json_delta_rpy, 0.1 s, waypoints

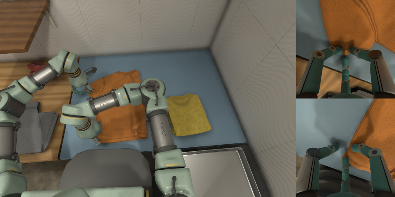R 327 96 15, 0 0 -100, 5 -100 0, 33, tips 0 -26 147, 20 12 146, -21 12 146. L 588 185 15, 0 0 -100, -44 -90 0, 22, tips 0 19 145, 15 -9 145, -17 -10 146. Base. Camera 93 -148 729, 52 -1 -86, -3 -100 0

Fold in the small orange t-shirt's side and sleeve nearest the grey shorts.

{"right": {"position": {"x": 0.5, "y": -1.4, "z": -3.2}, "rotation": {"roll": 0.1, "pitch": 0.1, "yaw": 0.4}, "grip": 0.14, "thumb": {"thumb_x": 0.0, "thumb_y": 3.8, "thumb_z": -1.1}, "index": {"index_x": -3.5, "index_y": -2.1, "index_z": -1.1}, "middle": {"middle_x": 3.5, "middle_y": -2.1, "middle_z": -1.1}}, "left": {"position": {"x": 0.0, "y": -0.1, "z": -2.6}, "rotation": {"roll": -0.2, "pitch": 0.2, "yaw": 0.2}, "grip": 0.21, "thumb": {"thumb_x": 0.0, "thumb_y": 4.5, "thumb_z": 1.5}, "index": {"index_x": 5.6, "index_y": -3.0, "index_z": 1.5}, "middle": {"middle_x": -3.5, "middle_y": -2.0, "middle_z": 0.4}}, "base": {"forward": -0.3, "left": 0.3, "turn_left": 0.0}}
